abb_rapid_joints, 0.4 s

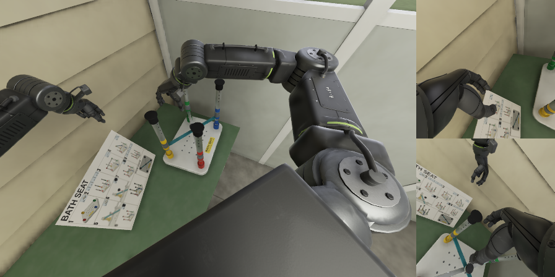R joints 89 50 -85 115 71 -60 31, 520 -108 485, 4 1 -100, 79 61 4, 69, tips 12 -1 105, 20 80 106, 5 80 106, -8 34 55, -18 32 50. L joints 81 37 -79 83 65 -68 61, 639 142 438, -10 -24 -97, -98 -13 14, 31, tips 13 -18 104, 20 -63 105, 5 -62 105, -8 -34 55, -18 -33 49. Torso joints 834. Base. Camera 118 -35 833, 49 -28 -82, -49 -87 0
T_ROB_R: MoveAbsJ [89.4,50.3,-84.7,114.9,71.4,-60.4,31.2], vmax, fine, tool0;
T_ROB_R: g_MoveTo 68.6;
T_ROB_R: Set_thumb [12.4,-1.4,104.6];
T_ROB_R: Set_index [20.2,79.8,105.5];
T_ROB_R: Set_middle [4.9,79.9,105.6];
T_ROB_R: Set_ring [-8.1,34.0,55.1];
T_ROB_R: Set_little [-17.9,32.3,50.0];
T_ROB_L: MoveAbsJ [81.5,36.6,-79.3,83.0,64.6,-68.4,60.9], vmax, fine, tool0;
T_ROB_L: g_MoveTo 31.5;
T_ROB_L: Set_thumb [12.9,-18.1,103.9];
T_ROB_L: Set_index [19.8,-62.5,105.0];
T_ROB_L: Set_middle [5.1,-61.9,104.5];
T_ROB_L: Set_ring [-8.4,-33.8,54.9];
T_ROB_L: Set_little [-17.7,-33.1,49.4];
Set_torso [834.5];
Set_base [0.0,0.0,0.0];

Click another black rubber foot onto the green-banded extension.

T_ROB_R: MoveAbsJ [89.5,50.3,-84.7,114.8,71.4,-60.5,31.2], vmax, fine, tool0;
T_ROB_R: g_MoveTo 69.1;
T_ROB_R: Set_thumb [12.4,-1.3,104.6];
T_ROB_R: Set_index [20.2,79.9,105.5];
T_ROB_R: Set_middle [4.9,80.3,105.5];
T_ROB_R: Set_ring [-8.1,33.9,54.4];
T_ROB_R: Set_little [-17.7,32.5,49.4];
T_ROB_L: MoveAbsJ [75.5,46.9,-77.6,86.5,66.2,-69.6,74.5], vmax, fine, tool0;
T_ROB_L: g_MoveTo 40.3;
T_ROB_L: Set_thumb [12.7,-13.5,104.9];
T_ROB_L: Set_index [20.1,-65.2,105.6];
T_ROB_L: Set_middle [5.0,-65.2,105.3];
T_ROB_L: Set_ring [-8.4,-33.6,56.0];
T_ROB_L: Set_little [-17.5,-33.1,50.0];
Set_base [0.0,-0.1,0.0];
